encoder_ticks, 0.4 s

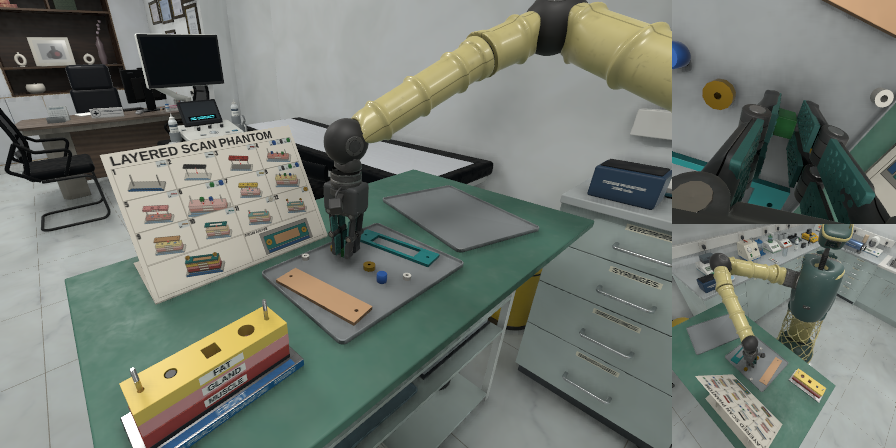R joints 118 38 49 104 -73 -64 -34, 747 -191 45, 1 0 -100, 100 -4 1, 18. Torso joints 627. Camera 404 385 431, 48 -75 -44, -85 -53 -2
3393,2483,2608,3229,1221,1318,1661,18,627

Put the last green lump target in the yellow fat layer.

3418,2411,2655,3221,1271,1287,1746,0,627
